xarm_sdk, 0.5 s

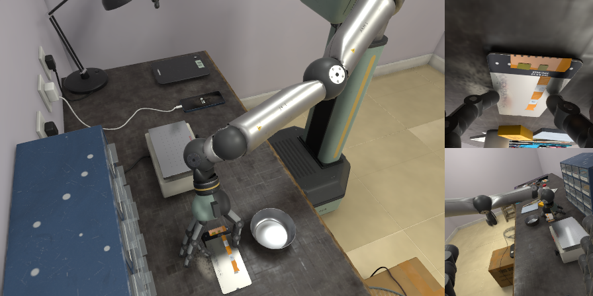R 566 -107 377, -4 99 -13, 96 0 -29, 126, tips 0 -75 145, 23 74 147, 0 74 147, -23 74 147. L 678 571 21, 2 56 -83, -100 1 -2, 50, tips 0 39 145, 23 -89 140, 0 -29 148, -23 -86 141. Camera 799 899 734, -25 -64 -72, -93 36 0
right.set_servo_cartesian([566.2, -106.8, 377.2, -114.7, -71.2, 25.8])
right.set_gripper_position(850)
right.move_thumb(0.0, -75.3, 145.1)
right.move_index(23.0, 73.6, 146.7)
right.move_middle(0.0, 73.6, 146.7)
right.move_ring(-23.0, 73.6, 146.7)
left.set_servo_cartesian([677.9, 571.0, 20.8, -178.9, 34.2, -90.1])
left.set_gripper_position(335)
left.move_thumb(0.0, 38.8, 145.3)
left.move_index(23.0, -89.0, 139.7)
left.move_middle(0.0, -28.5, 147.6)
left.move_ring(-23.0, -86.3, 141.5)

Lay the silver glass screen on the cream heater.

right.set_servo_cartesian([565.1, -106.6, 428.4, -114.9, -71.3, 26.0])
left.set_servo_cartesian([676.9, 570.6, 70.3, -179.0, 34.2, -90.2])
left.set_gripper_position(235)
left.move_thumb(0.0, 9.7, 137.4)
left.move_index(23.0, -81.3, 143.4)
left.move_middle(0.0, 13.3, 127.7)
left.move_ring(-23.0, -81.0, 143.6)
